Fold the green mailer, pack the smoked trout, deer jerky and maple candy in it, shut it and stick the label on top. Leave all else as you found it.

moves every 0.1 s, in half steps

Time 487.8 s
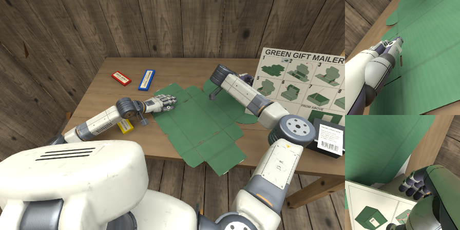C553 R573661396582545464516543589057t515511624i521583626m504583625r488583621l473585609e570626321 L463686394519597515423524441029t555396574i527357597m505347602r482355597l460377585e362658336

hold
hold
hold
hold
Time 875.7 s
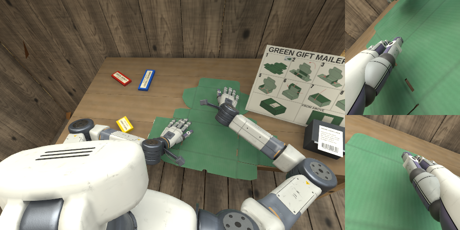C553 R537683399489593535546473585030t555604574i527644597m504653602r482648595l460623585e584649296 L485684354512597521450524417029t555396574i527357597m505347602r483358601l460377585e388651350

L537500596501512498500e496478507
L537502596501512498500e502478508
L538502594501512498500e511482509
L539500595501512498500e517480511
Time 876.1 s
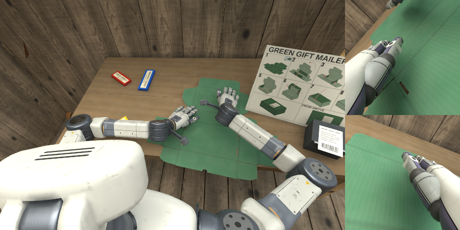C553 R537683399489593535546473585030t555604574i527644597m504653602r482648595l460623585e584649296 L493684373514597520443524422029t555396574i527357597m505347602r483358601l460377585e389646352

L538500594501512498500e524480510
L535500591501510498500
L522500559501506498500
hold
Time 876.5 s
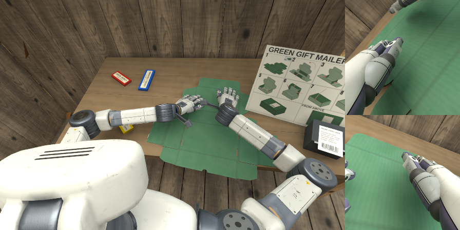C553 R537683399489593535546473585030t555604574i527644597m504653602r482648595l460623585e584649296 L500685390515597518438524425029t555396574i527357597m505347602r483358601l460377585e394643354

hold
hold
hold
R510512485500498500500 L502524501
